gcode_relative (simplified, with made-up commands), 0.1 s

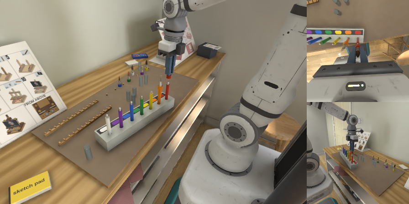R 362 -84 193, 0 0 -100, -12 -99 0, 12. Base. Camera 111 499 502, 38 -71 -59, -86 -50 5

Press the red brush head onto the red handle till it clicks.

G91 G1 X0.0 Y-0.1 Z-0.5 A0.0 B0.0 C0.0 S7.9
